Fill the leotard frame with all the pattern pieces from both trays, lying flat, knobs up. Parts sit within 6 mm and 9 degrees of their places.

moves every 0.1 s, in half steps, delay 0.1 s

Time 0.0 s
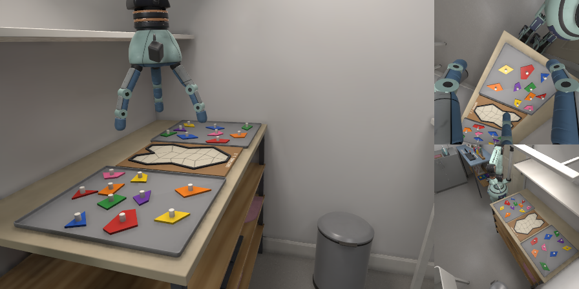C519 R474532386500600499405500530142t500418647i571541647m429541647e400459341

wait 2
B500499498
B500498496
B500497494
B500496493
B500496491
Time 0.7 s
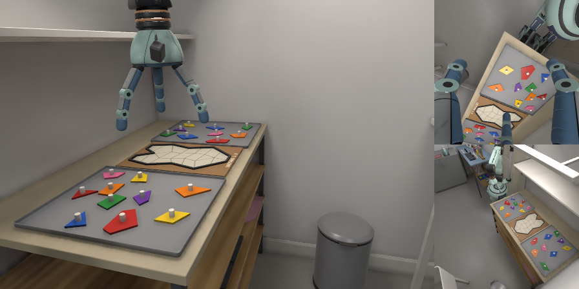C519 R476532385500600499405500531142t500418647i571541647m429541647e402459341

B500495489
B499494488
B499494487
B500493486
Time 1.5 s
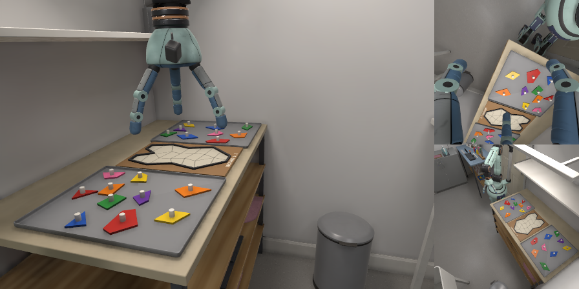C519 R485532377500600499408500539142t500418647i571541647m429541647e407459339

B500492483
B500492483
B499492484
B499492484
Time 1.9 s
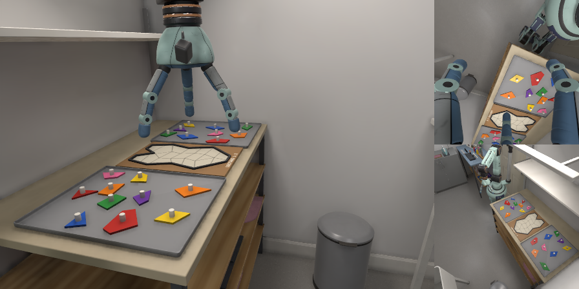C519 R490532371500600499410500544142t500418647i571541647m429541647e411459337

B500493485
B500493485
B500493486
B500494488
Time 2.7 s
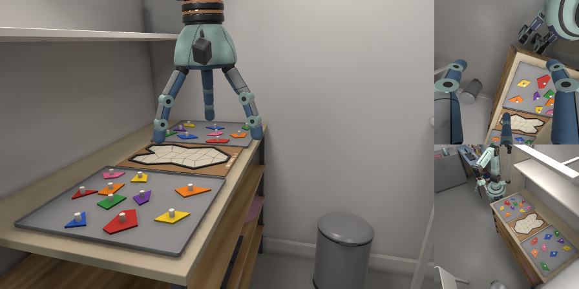C519 R498532362499600499414500551142t500418647i571541647m429541647e416459335

B500498496
hold
hold
hold
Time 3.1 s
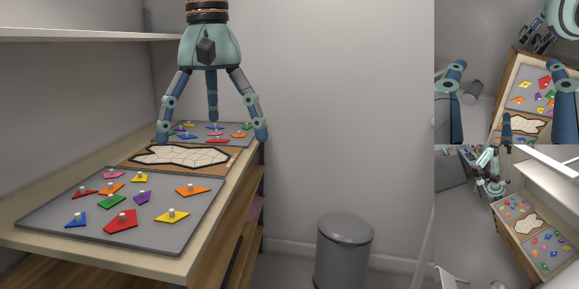C519 R499532361499600499414500552142t500418647i571541647m429541647e416459335

hold
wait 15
B499499498
B497497491
B494494480
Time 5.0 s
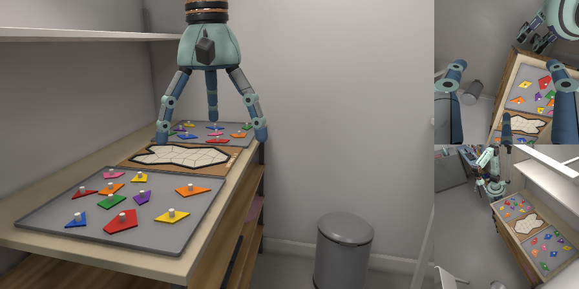C519 R499532359500600499415500552142t500418647i571541647m429541647e416459334

B490491469
B486487458
B483484447
B481482439
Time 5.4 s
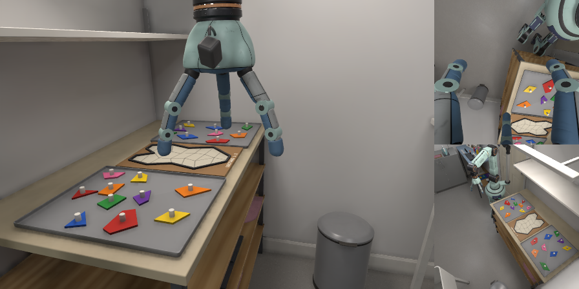C519 R503532345499600499421500561142t500418647i571541647m429541647e418459329

B478481433
B476479428
B476478426
B475478424
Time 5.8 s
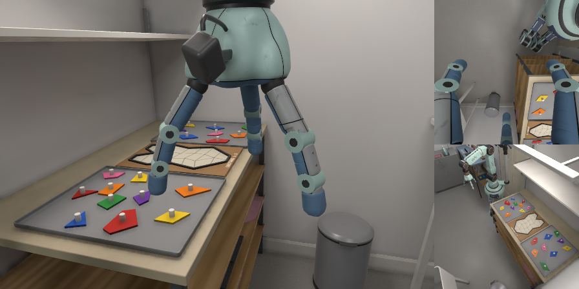C519 R507532313499600500435500576142t500418647i571541647m429541647e420459317

B475479425
B476479426
B478480432
B479481437
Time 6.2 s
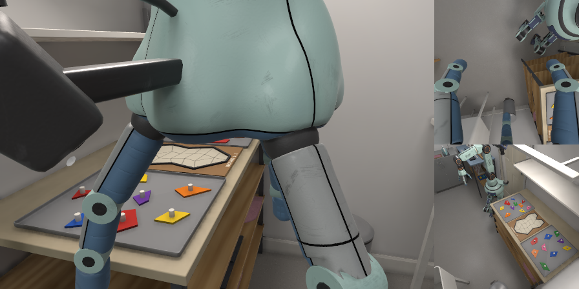C519 R502532275499600500457500590142t500418647i571541647m429541647e418459299

B482484446
B486487455
B489490465
B492493475
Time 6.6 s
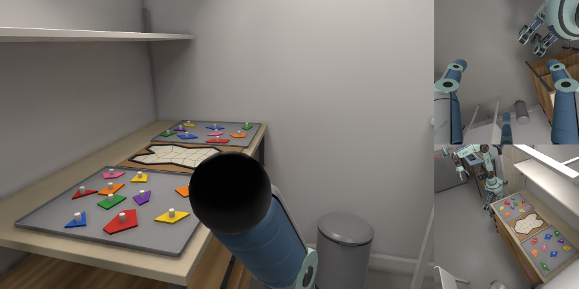C519 R495532255499600500470500595142t500418647i571541647m429541647e416459290

B496496487
B500498497
B502498503
B504497506
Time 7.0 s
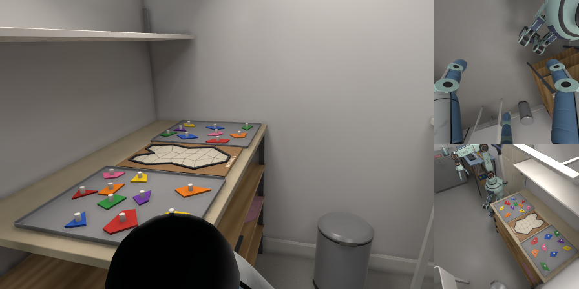C519 R494532252499600500472500596142t500418647i571541647m429541647e415459289

B506495509
B507493513
B509491516
B511490518
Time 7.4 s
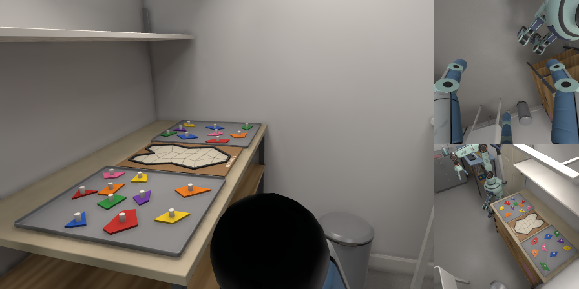C519 R499532253499600500468500595142t500418647i571541647m429541647e419459287

B513488521
B514486524
B516485528
B518484530
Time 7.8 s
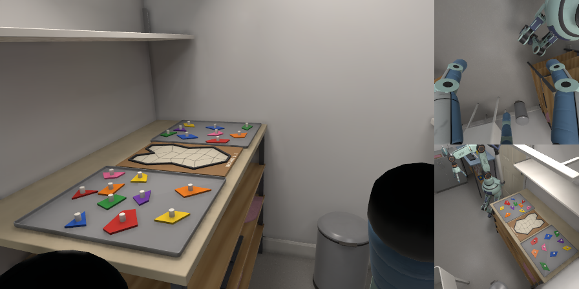C519 R509532256499600500461500592142t500418647i571541647m429541647e427459284

B520482533
B522480536
B524480538
B525479540
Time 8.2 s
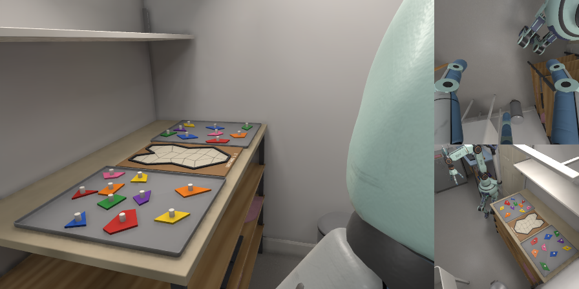C519 R523532261499600500452500588142t500418647i571541647m429541647e438459280

B527477544
B528475546
B529474548
B531473551
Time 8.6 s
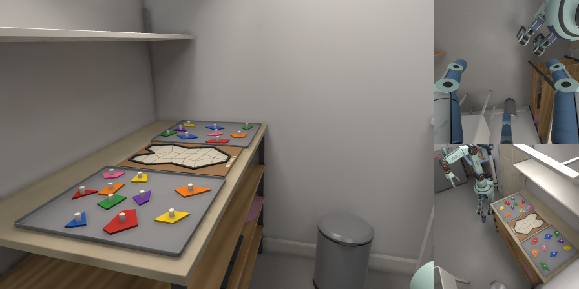C519 R540532271499600499440500580142t500418647i571541647m429541647e454459277

B533472553
B534471555
B535470557
B537469559
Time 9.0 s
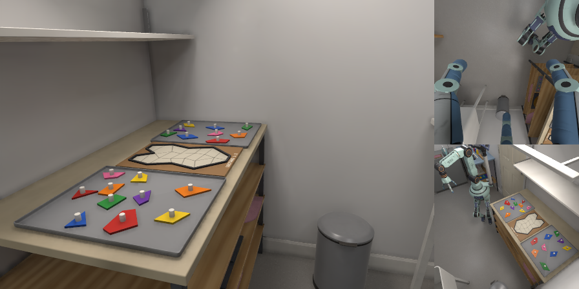C519 R558532285499600499427500568142t500418647i571541647m429541647e472459277

B538468561
B538467562
B539467564
B541466565
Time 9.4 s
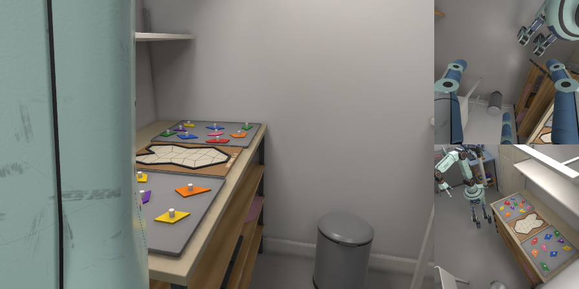C519 R576532304500600499415500553142t500418647i571541647m429541647e493459280

B541465565
B542464568
B543465569
B544464570
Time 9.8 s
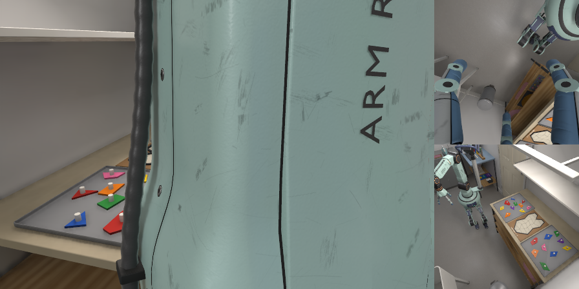C519 R590532326500600499407500537142t500418647i571541647m429541647e510459286

B544463570
B545463572
B544463572
B544463571
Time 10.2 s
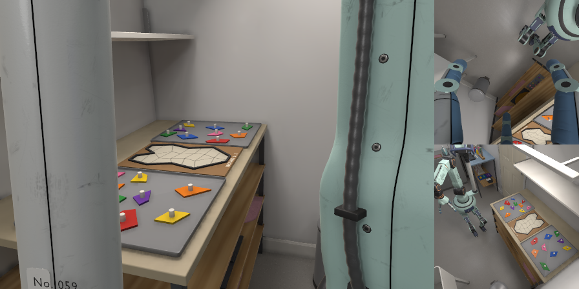C519 R601532358500600499401500513142t500418647i571541647m429541647e536459301

B545463571
B546463572
B545463572
B544463572
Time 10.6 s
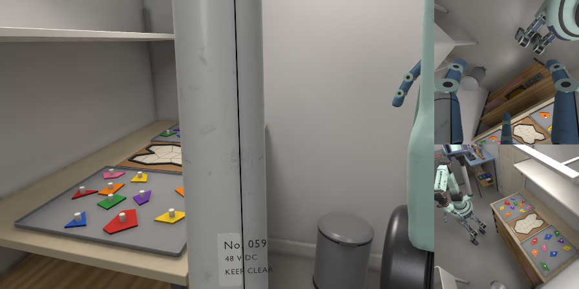C519 R604532385500600499400500494142t500418647i571541647m429541647e549459314

B544463571
B544463571
B544463570
B544464570
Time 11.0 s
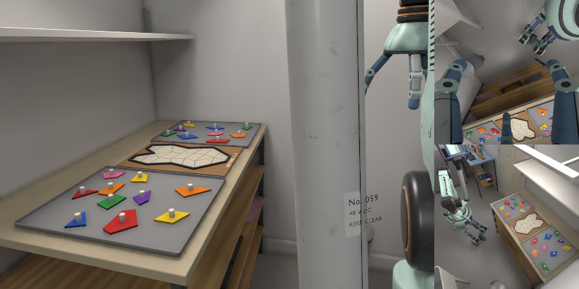C519 R600532419500600499405500469142t500418647i571541647m429541647e566459339

B542465568
B541465567
B541465566
B541466565
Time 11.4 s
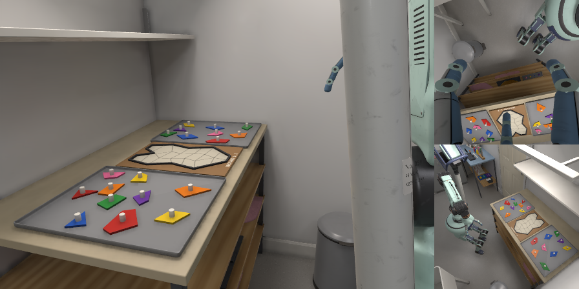C519 R591532446500600499413500450142t500418647i571541647m429541647e573459361

B539467563
B539467563
B537468560
B537469559
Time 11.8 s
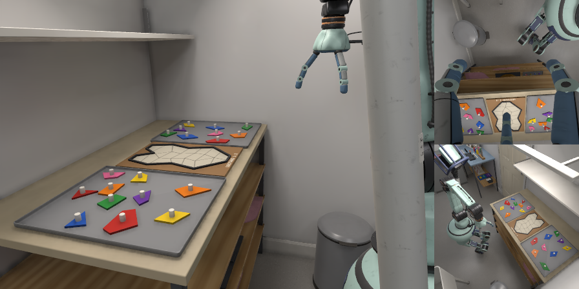C519 R579532466501600499423500436142t500418647i571541647m429541647e576459377

B535470557
B534471555
B532472552
B531473550
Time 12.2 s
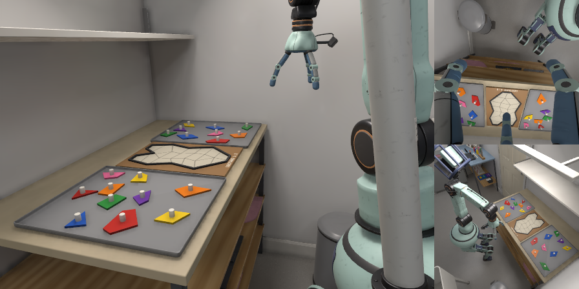C519 R562532487501600499437500423142t500418647i571541647m429541647e575459401

B530474549
B528476547
B526477543
B526478541
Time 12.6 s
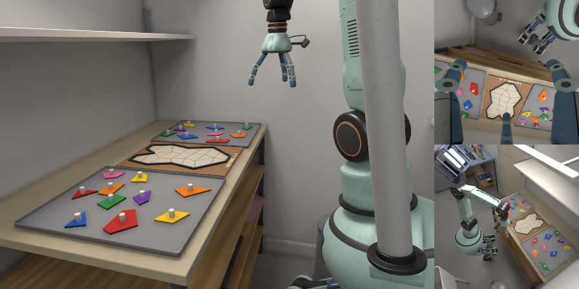C519 R546532499501600500449500414142t500418647i571541647m429541647e572459417

B524479539
B522481536
B520482533
B518484530
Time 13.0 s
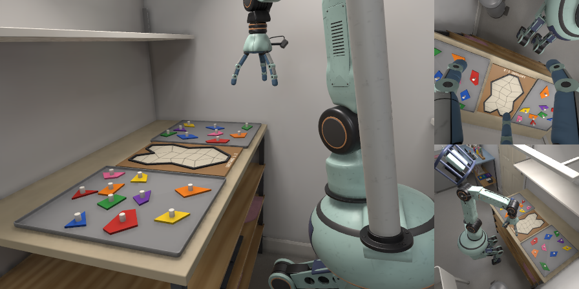C519 R533532508501600500459500409142t500418647i571541647m429541647e568459429

B516485527
B514486524
B512488521
B511490519
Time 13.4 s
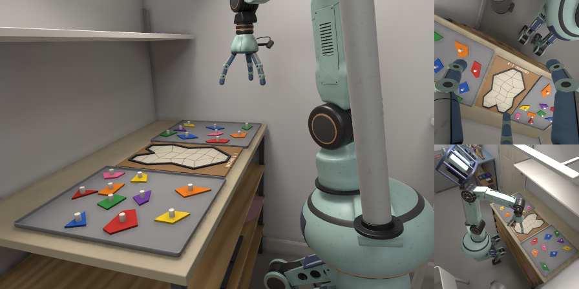C519 R525532512501600500465500406142t500418647i571541647m429541647e566459435

B510492515
B508494512
B505495509
B503496506
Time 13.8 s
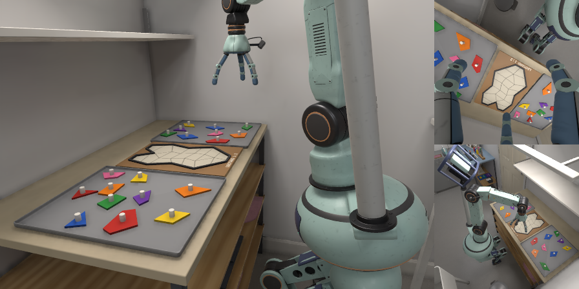C519 R518532515501600500469500405142t500418647i571541647m429541647e563459440

hold
hold
hold
hold
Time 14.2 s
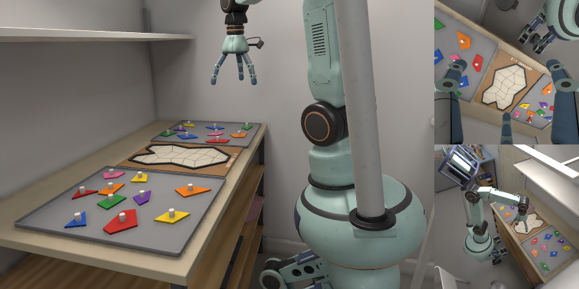C519 R518532515501600500470500405142t500418647i571541647m429541647e562459441

hold
hold
hold
R497506510t500508500i493496500m507496500
R495514519t500512500i490494500m510494500
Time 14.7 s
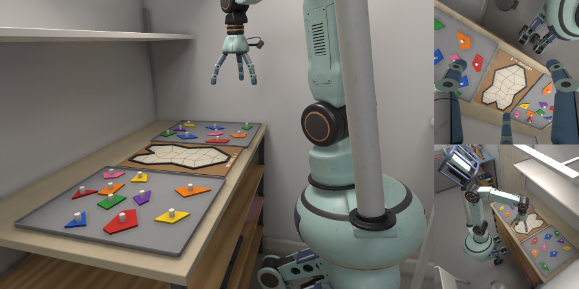C519 R518532516501600500470500405142t500420647i569540647m431540647e562459442

R491522530t500511500i490495500m510495500
R487526538t500508499i491495499m509495499
R485530545t500506500i491495500m509495500
R486532547t500505500i491494500m509494500
